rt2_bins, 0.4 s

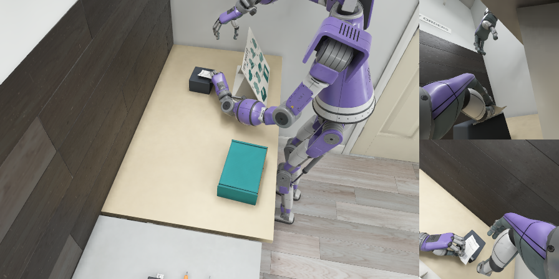R 488 -62 305, 0 0 -100, 94 34 0, 64, tips 15 8 125, 21 87 126, 4 87 126, -12 87 122. L 506 -23 96, 48 -77 -43, -46 19 -87, 0, tips 15 -41 123, 20 -51 125, 4 -54 125, -12 -59 121. Base. Camera 53 1220 1147, 24 -61 -76, -92 -38 1

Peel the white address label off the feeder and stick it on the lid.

0 128 128 128 128 128 128 85 128 128 128 128 128 128 128 128 128 128 128 128 123 135 155 127 86 131 254 127 132 130 129 126 129 128 127 129 128 128 128 128 128 128
